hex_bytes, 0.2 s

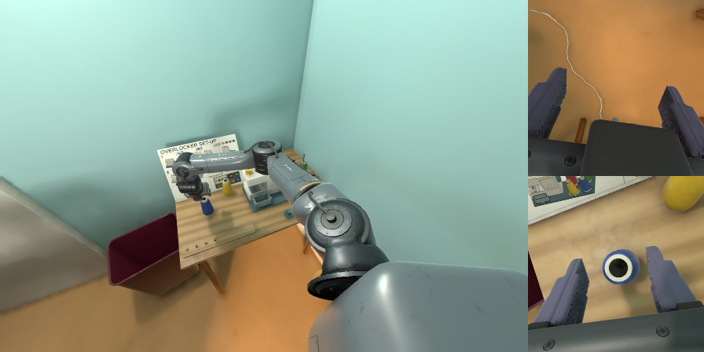R -299 653 553, -12 86 49, 97 0 23, 58. L -302 793 -54, 0 100 0, 7 0 100, 94. Base. Head -86 44. Camera 802, 0 69 72, 100 0 0

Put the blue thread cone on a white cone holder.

7867FC8D480080080061C800800800800800800000800800800800800
